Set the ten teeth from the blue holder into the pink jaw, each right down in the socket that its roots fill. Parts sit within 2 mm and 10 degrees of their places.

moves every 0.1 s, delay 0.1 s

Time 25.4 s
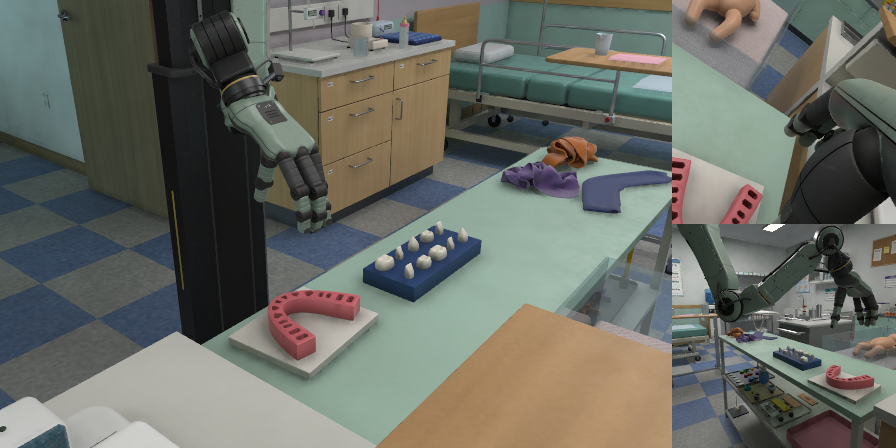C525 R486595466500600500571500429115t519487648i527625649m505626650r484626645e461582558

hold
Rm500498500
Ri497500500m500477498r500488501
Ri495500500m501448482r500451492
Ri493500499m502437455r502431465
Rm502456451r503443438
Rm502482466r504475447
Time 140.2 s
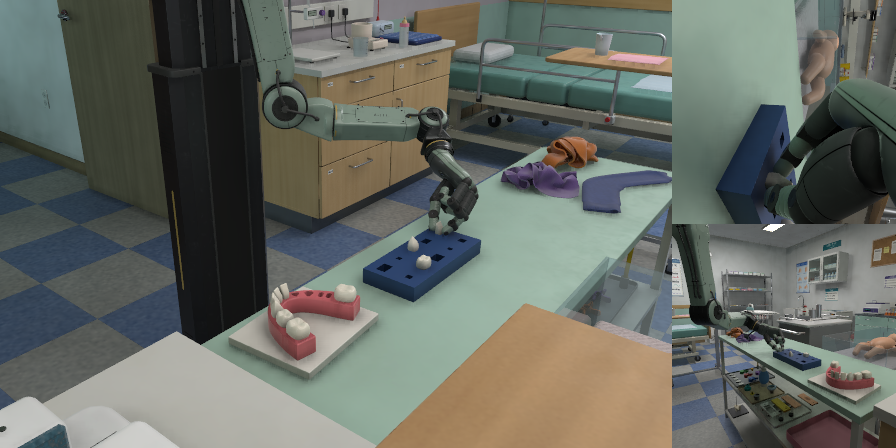C525 R559643551455566440577495436001t519543649i521572650m508553583r487549573e475588597

R500497500
R500494500
R500490500
R500486500
R500483500
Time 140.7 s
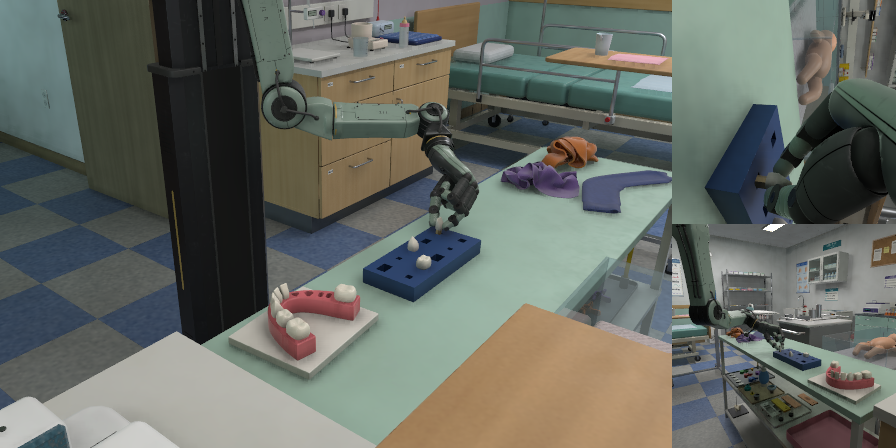C525 R559639551455566440577495436001t519543649i521572650m508553583r487550573e475588597

R499481500
R499482500
R500485500
R501490500
R501495500
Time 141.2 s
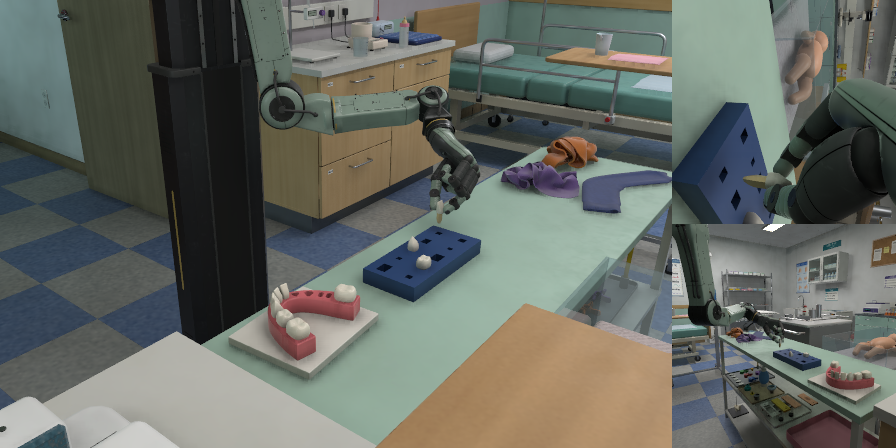C525 R559630551455566440577495436001t519543649i521572650m508553583r487550573e474588597

R500497499
hold
R500500500
hold
R500499500
R499493495
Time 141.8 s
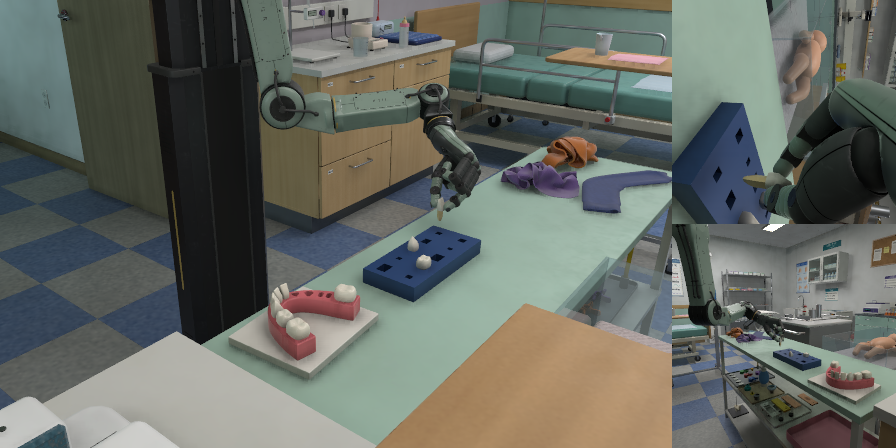C525 R559629551455566440577495436001t519543649i521572650m508553583r487550573e474588597

R498487489501501498500
R496486478502503495500
R493488466502504492500
R489491457503504490500
R485493453502504489500
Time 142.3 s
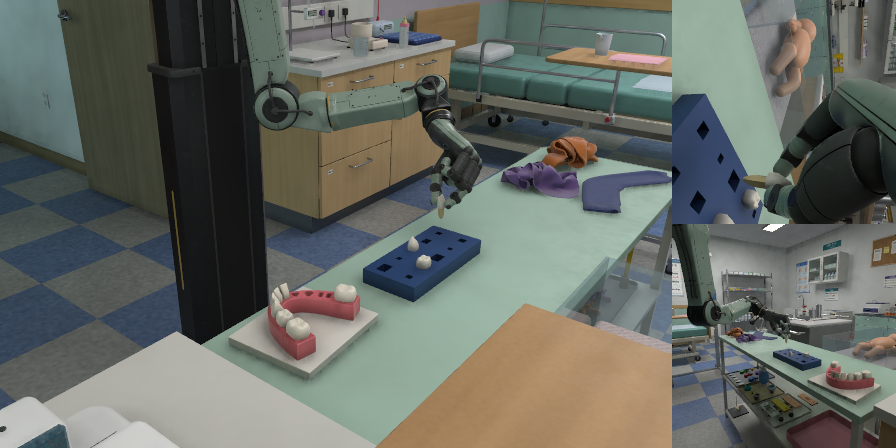C525 R557623539459572444573490433001t519543649i521572650m508553583r487550573e471589596

R482495453501504489500
R480497454500504490500
R477498455499505491500t500504499i501496499m500500499
R474498456499505493500i501495499m500500498r500500499
R471498459499505495500
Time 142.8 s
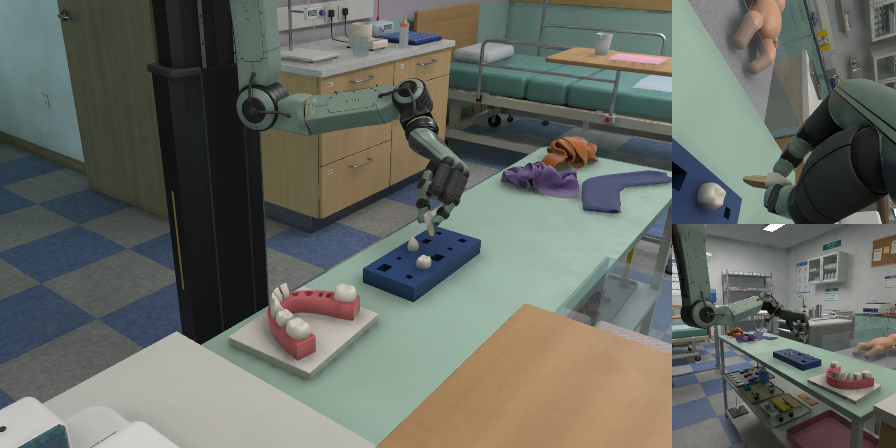C525 R546622514468580450564479426001t519543649i521572650m508553583r487550573e463589595

R468499461498506497500m500500498r500500499
R465499464498507500500t501505499r500500499
R463499467498508502500
R461499470499509504500
R459500474500509507500
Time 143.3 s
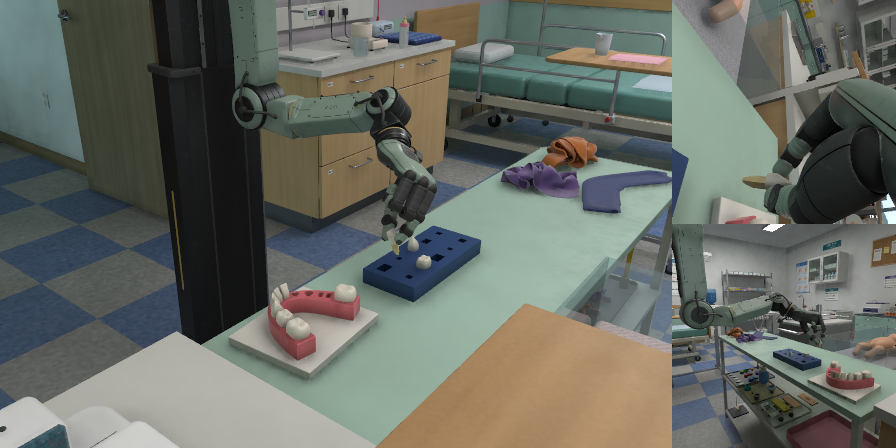C525 R526621494463580453553477419001t519543649i522571650m508553580r487550572e461589596

R457500477500510509500
R456500480500511510500
R455500484501511511500
R456501487502511512500
R460504490502511511500
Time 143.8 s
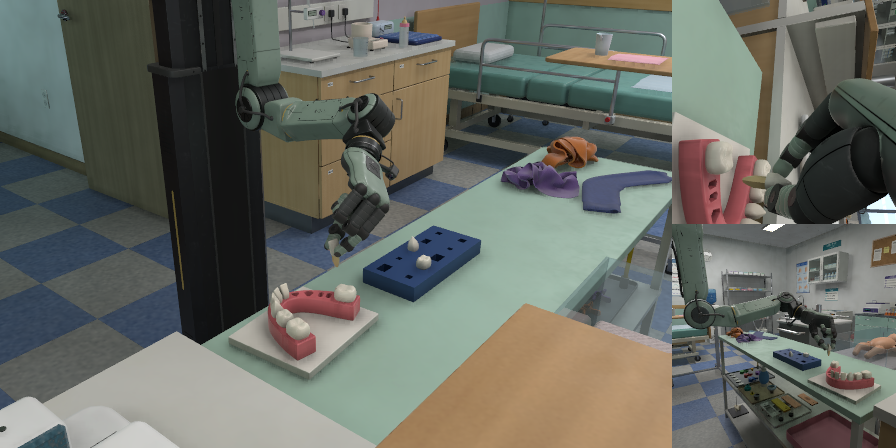C525 R504620484444574463541486410001t519543649i522572650m508553580r487550571e463589595

R466508494501509509500
R477511497501506506500
R488512499500504504500
R496508500t500504499i500496499
R499502500t500503499i500497499m500500501
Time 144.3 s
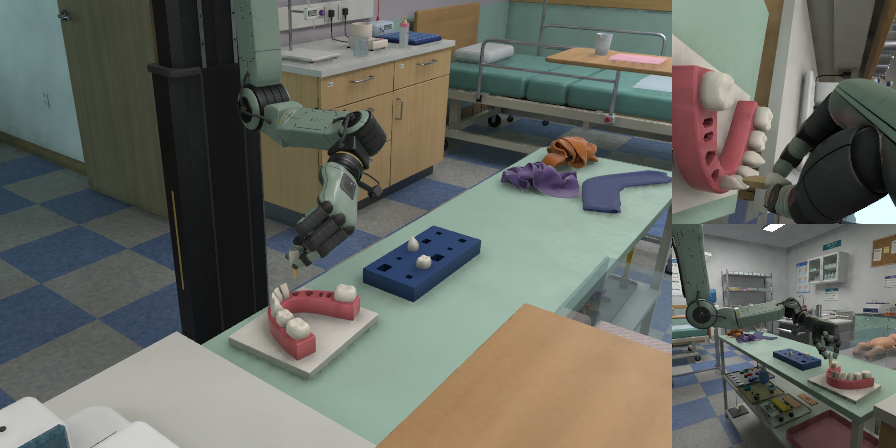C525 R487625481429566474529493405001t519543649i522572650m508553580r487550571e464589593

R500500500r500500501
hold
R500501500t501504499m500499501
R500504500
R500508499499500499500
R500511499
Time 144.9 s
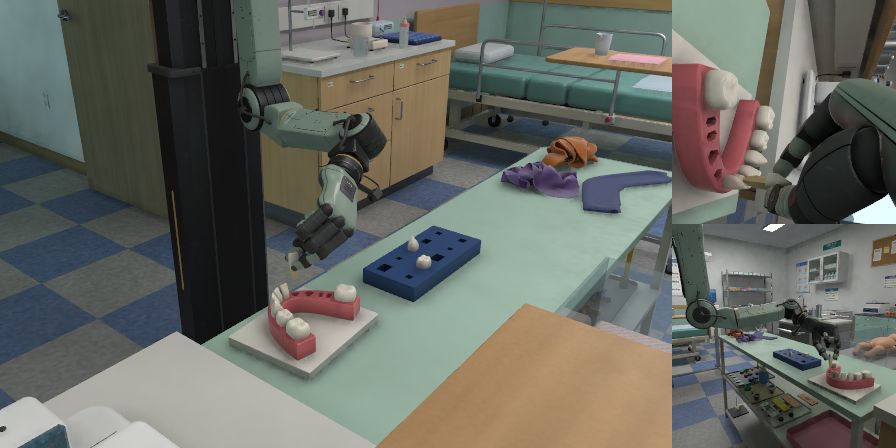C525 R487626481429566474529493405001t519542649i521572650m508553582r487550572e464589593

R500512500499500499500
R500511500
R500510500
R500510500
R500509500
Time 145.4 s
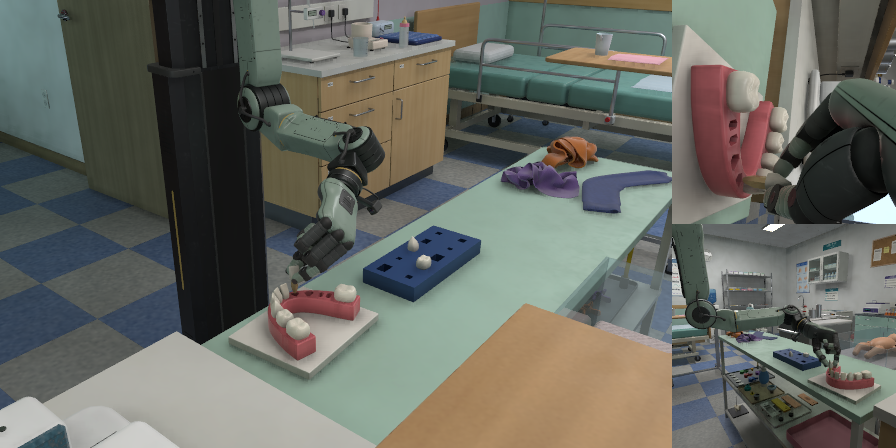C525 R487632481430566473529491405001t519542649i521572650m508552582r487550572e464589593

R500509500
R500509500
R500508500
R500506500
R500504500
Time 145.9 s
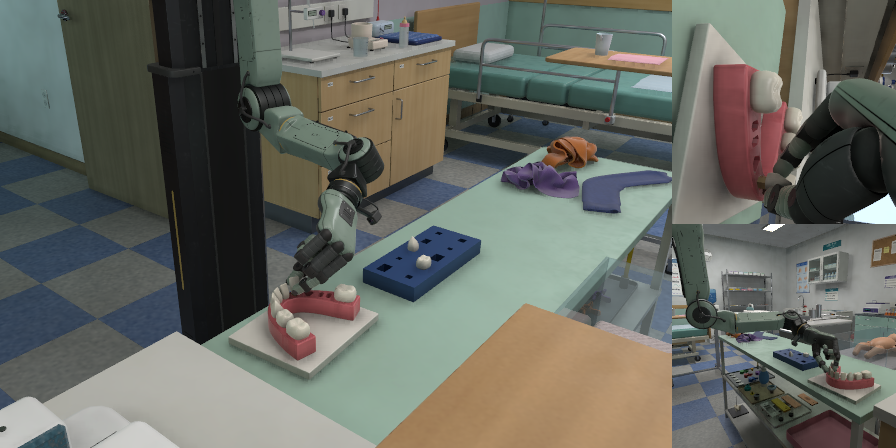C525 R487637481430566473529491405001t519542649i521572650m508552582r487550572e464589593

R500503500
hold
hold
hold
R500500500t500502500i500498500
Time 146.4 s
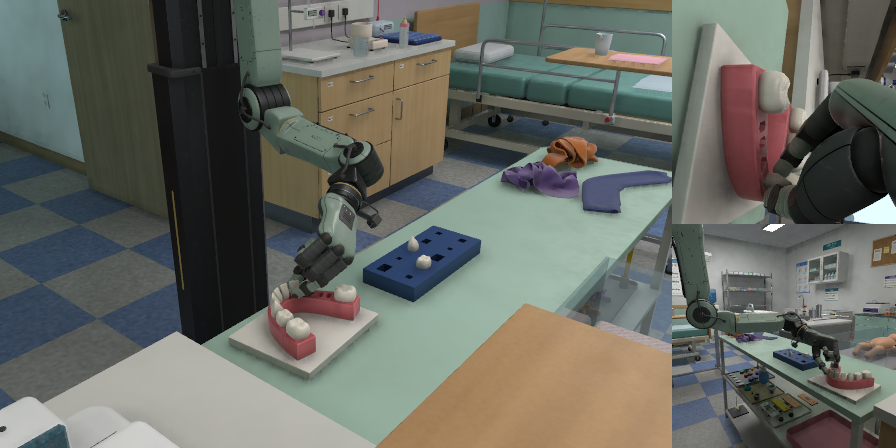C525 R487639481430566473529491405001t519542649i521572650m508552582r487550572e464589593

R500501500t500501500i500499500
Rt500499500i500501500
hold
Rt500499500i500501500
Rt501498500i500502500
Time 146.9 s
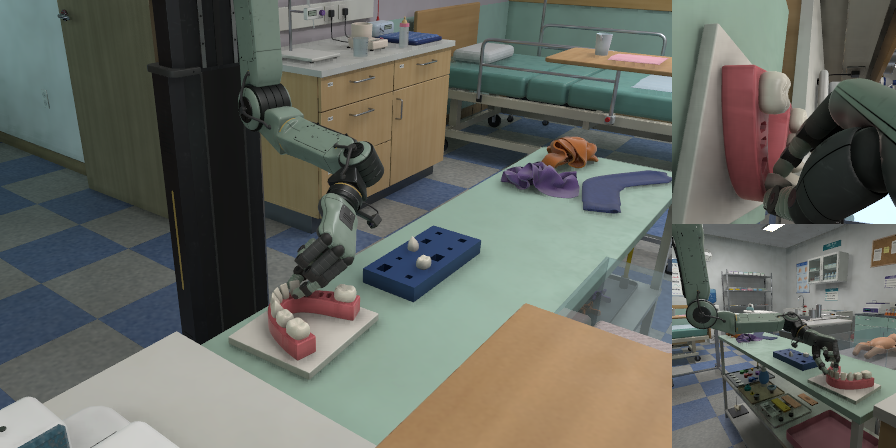C525 R487639481430566473529491405002t518541649i521572650m508552582r487550572e464589593

Rt500494500i499505500
Rt501491500i499508500m500500503r500499504
Rt501492500i499507500m500499504r500499505
R500498500m500499504r500499505
R500495500m500500503r500500503
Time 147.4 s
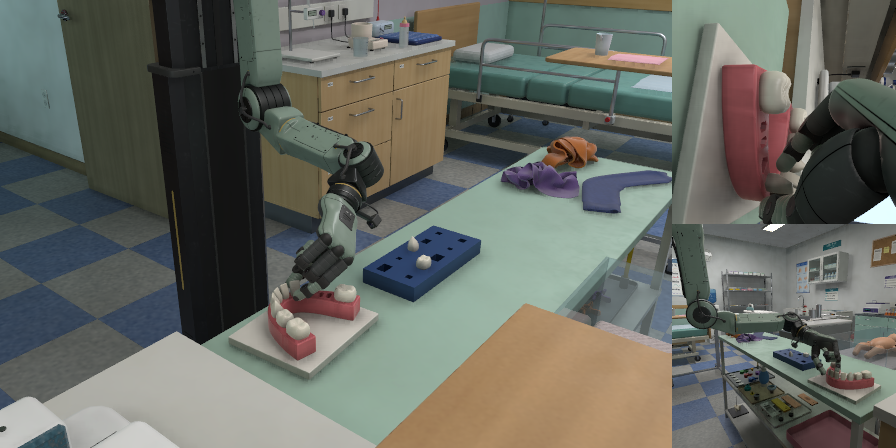C525 R487639481430566473529491405015t519532649i520581650m508552585r487549577e464589593

R500488500m500500503r500500502
R502481499m500501502
R509474496499498498500m500501502
R517474493499495494500r500500501
R525480490498491490500
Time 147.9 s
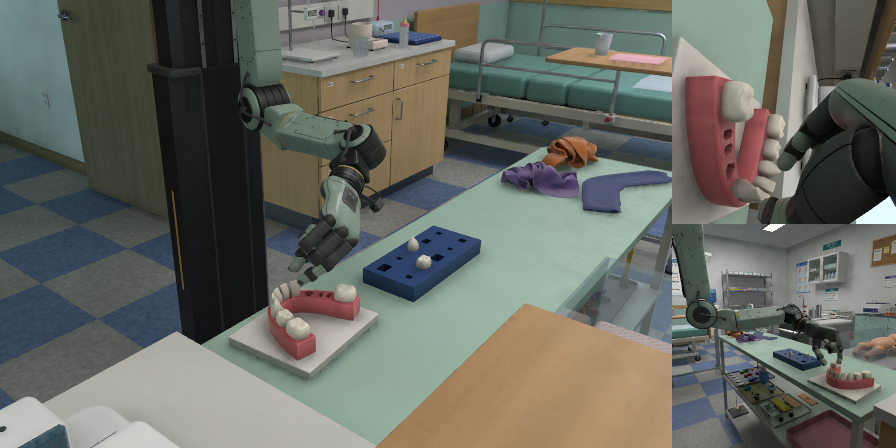C525 R490629479433568470531489405017t520531649i520582650m508552589r487549579e464589593

R531487489496489488500
R533493491496489486500
R534497494496488485500
R535499498496488486500
R538500504496487487500
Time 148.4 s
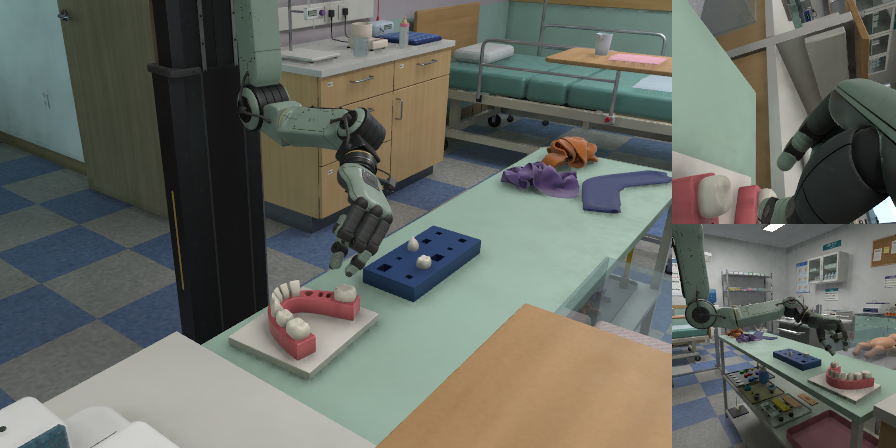C525 R509624474459579454545474415017t520531649i520582650m508552589r487549580e464589593

R543501512497486488500
R544502521499487491500
R542503529500489495500
R538503537501490500500
R531503543502492506500
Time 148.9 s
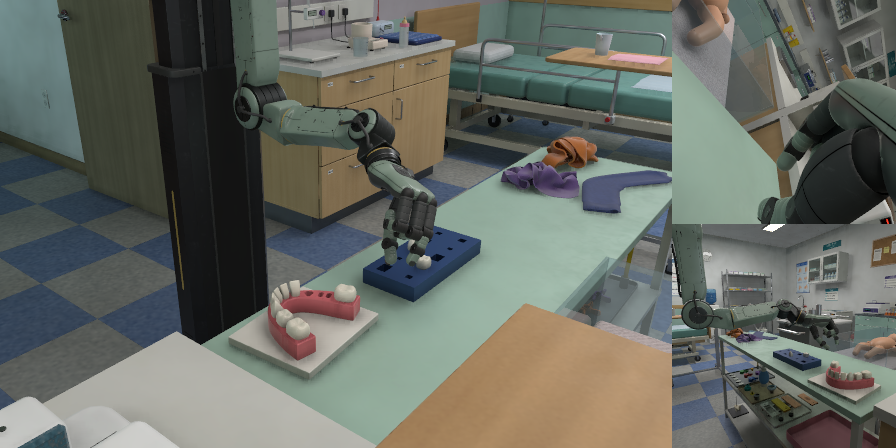C525 R533625484482582445559464427017t520531649i520582650m508552589r487549580e462589596

R525504548502494510500
R520503551501496514500
R514504552501497516500
R509506553501497517500
R504507551500497518500
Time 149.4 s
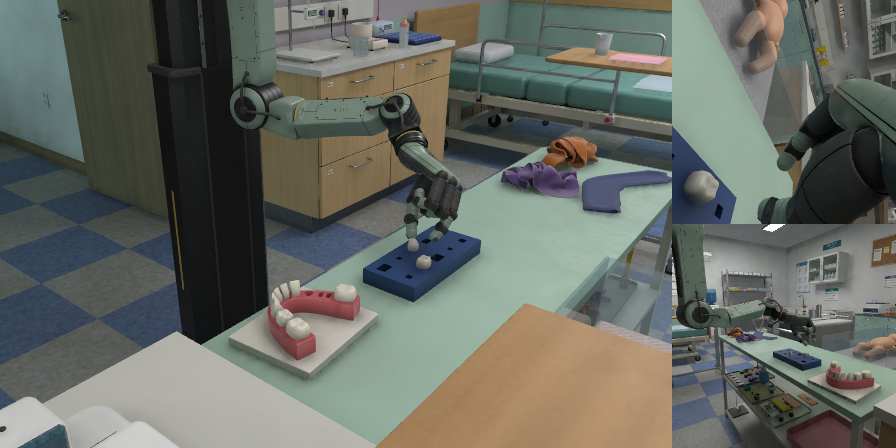C525 R544626511468577444572481433017t520531649i520582650m508552589r487549580e460589597

R500508546499498516500
R497509538499498512500
R497511526499498508500
R498511514
R498506506501500502500
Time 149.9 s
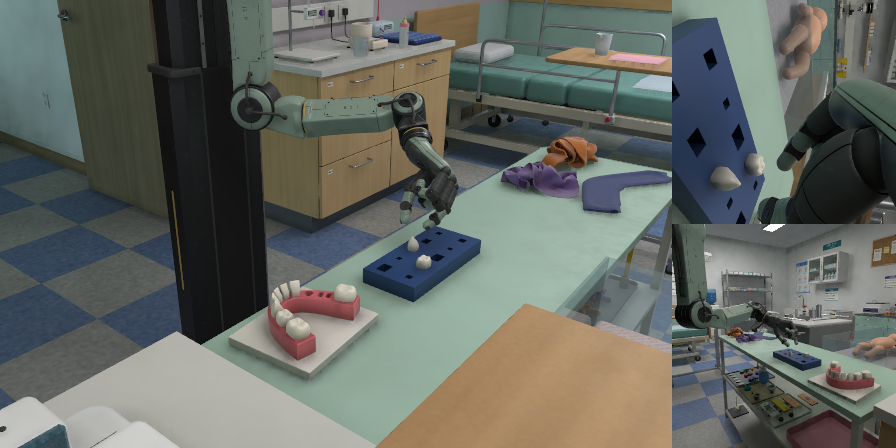C525 R544630530456567440577495437017t520531649i520582650m508552589r487549580e459589597

hold
hold
hold
R500506500
R500512500
R500516500500499500500
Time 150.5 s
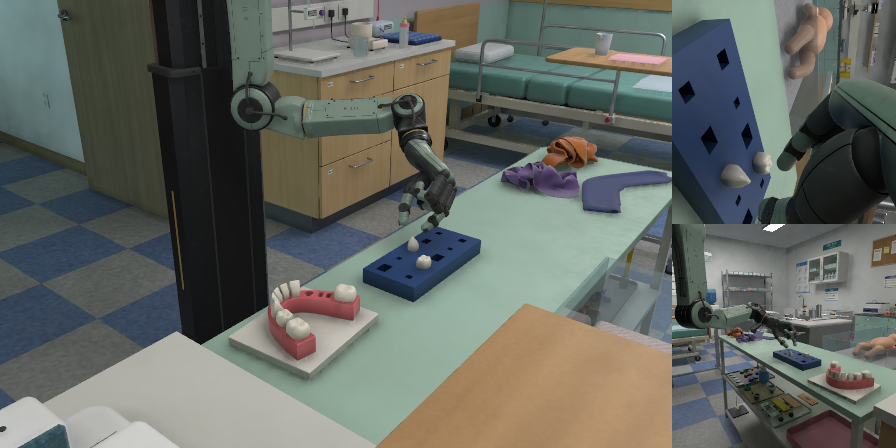C525 R543632532454566441577497437017t520531649i520582650m508552589r487549580e459589597

R500518500
R500516500
R500513500
R500509500
R500506500
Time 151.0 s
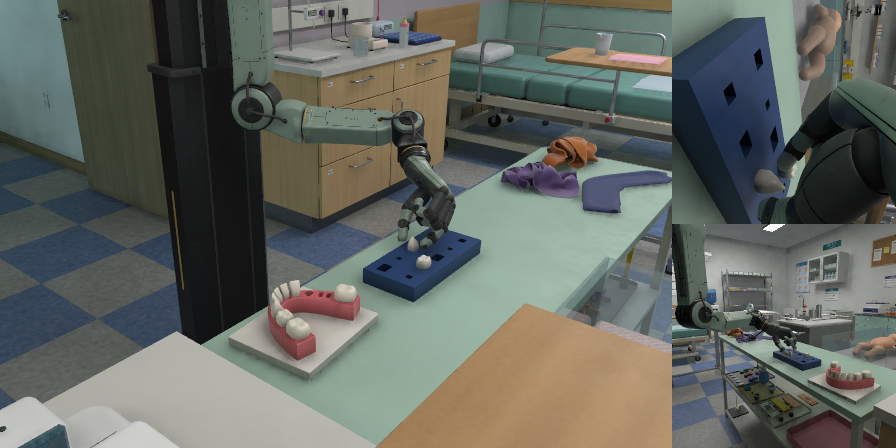C525 R543641532455566440578497437017t520531649i520582650m508552589r487549580e459589596

R500503500
R500501500
R500501500
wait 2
Rt501503500i500497500
Rt501506500i501494500
hold
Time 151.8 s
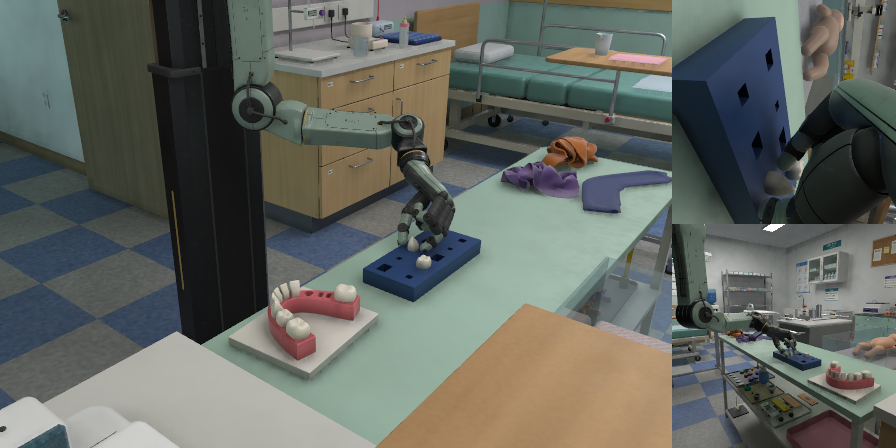C525 R543643532455566440578497438017t519531649i520581650m508552589r487549580e460589596

Rt501506500i501494500
Rt501505500i500494500
Rt500505500i500494500
Rt501503500i500498500
Rt501504498i501495498m500500499r500500499
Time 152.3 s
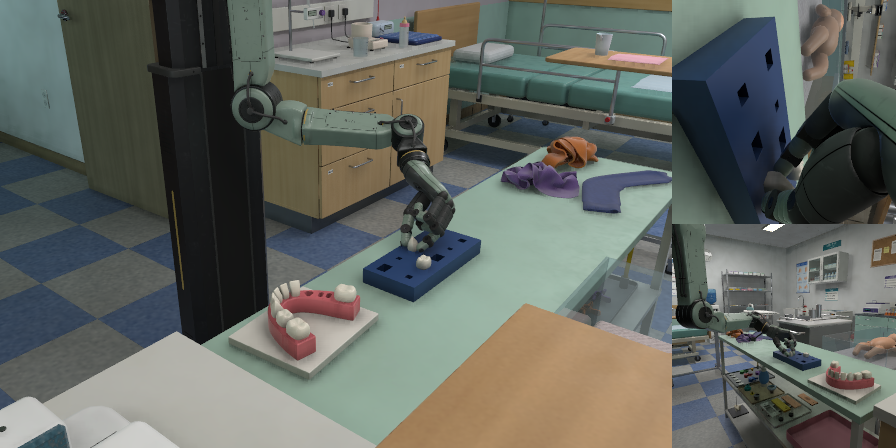C525 R543643532455566440578497438006t519538649i521573651m508553589r487549580e460589596

Rt501505498m500500496r500500496
hold
Rt501504499m500500496r500500496
Rm500500497r500501497
R500498500m500500497
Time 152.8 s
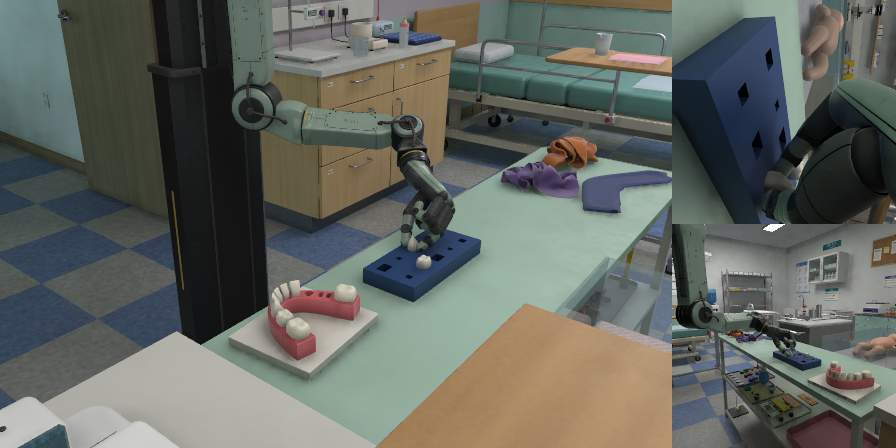C525 R543643532455566440578497438005t519538649i521573650m508553585r487549576e460589596

R500494500
R500489500
R500486500
R500483500
R500481500
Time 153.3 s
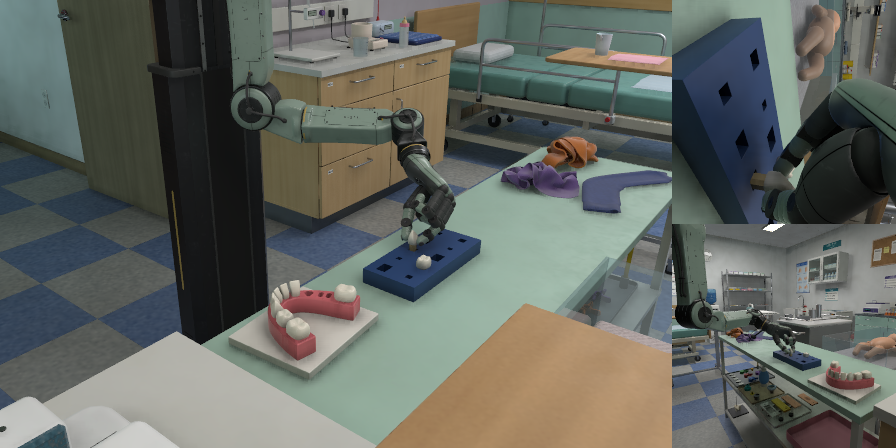C525 R543639532455566440578497438005t519538649i521572650m508553583r487550574e459589597

R500483500
R500485500
R500490500
R500494500
hold
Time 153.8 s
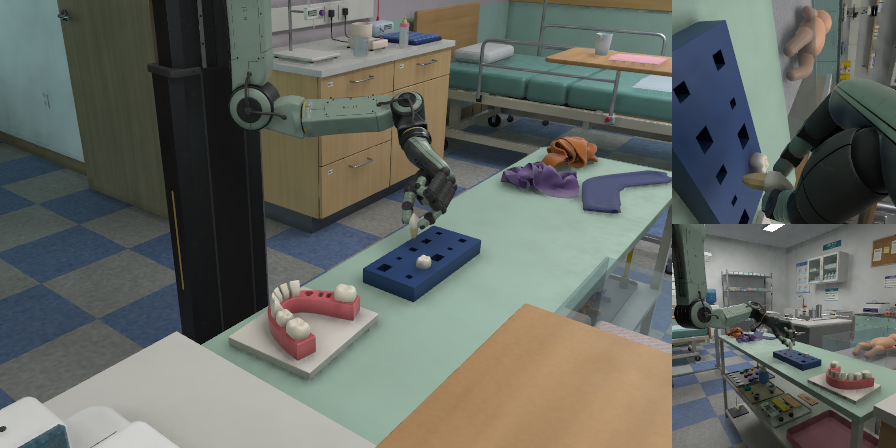C525 R543630532455566440578497438005t519538649i521572650m508553583r487550574e459589597

hold
hold
R498493495500502499500
R496486489501503497500
R493485481502505494500
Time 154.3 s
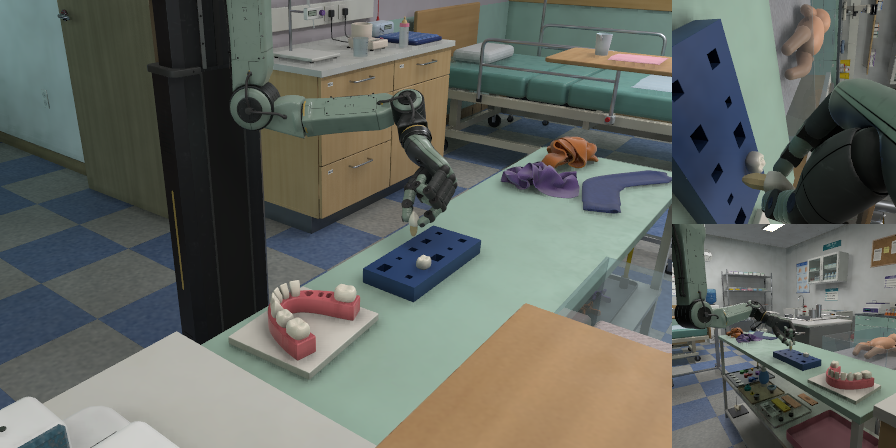C525 R543629532455566440578497437005t519538649i521572650m508553583r487550574e459589597

R490488474503508492500
R486490467503510490500
R483492463502511488500
R479495462501512488500
R476496461501513490500t500505499m500500499r500500499
